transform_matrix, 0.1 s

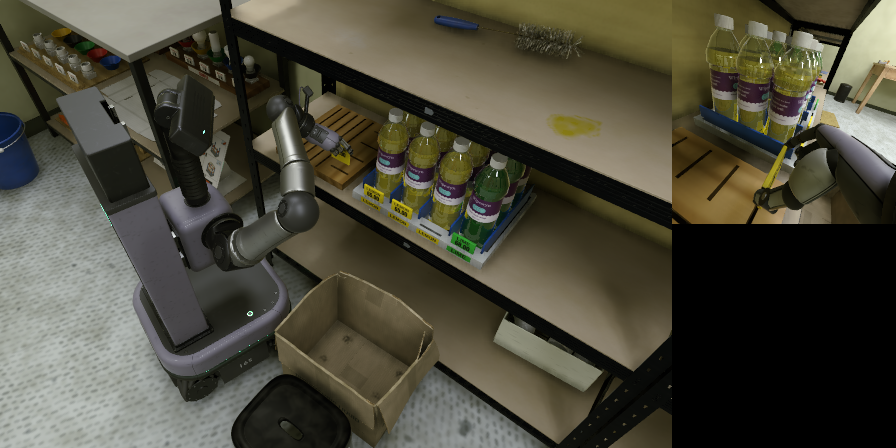R 429 -120 714, 56 15 -81, 26 -97 0, 39, tips 12 4 104, 13 74 105, 5 38 54, -8 36 48. Base. Camera -167 -947 1521, 39 55 -74, 82 -58 0
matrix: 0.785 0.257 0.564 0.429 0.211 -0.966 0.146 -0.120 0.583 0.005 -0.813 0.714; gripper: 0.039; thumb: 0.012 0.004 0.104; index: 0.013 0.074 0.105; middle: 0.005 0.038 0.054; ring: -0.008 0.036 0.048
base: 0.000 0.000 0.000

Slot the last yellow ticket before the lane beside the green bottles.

matrix: 0.789 0.256 0.558 0.397 0.209 -0.967 0.148 -0.175 0.578 0.000 -0.816 0.717; gripper: 0.024; thumb: 0.013 0.011 0.104; index: 0.013 0.067 0.105; middle: 0.005 0.037 0.054; ring: -0.008 0.035 0.048
